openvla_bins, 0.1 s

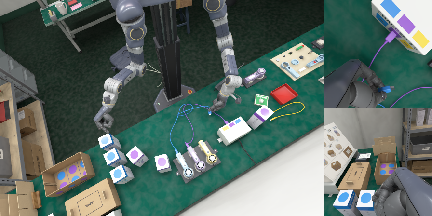R -279 120 878, 30 90 32, -95 32 -2, 0, tips 21 44 80, 17 46 124, 7 44 74, -10 40 66, -22 39 60. L 309 14 1089, -73 56 39, -60 -28 -75, 0, tips 18 -36 125, 21 -54 126, 5 -42 113, -10 -41 57, -22 -41 51. Base. Camera 1111, -12 -43 -90

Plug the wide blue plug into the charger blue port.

128 128 128 128 128 128 0 128 128 128 128 128 128 128 128 128 128 128 128 128 128 128 138 127 129 128 114 122 0 128 128 128 128 128 128 128 128 128 128 128 128 128 128 128 128 128 128
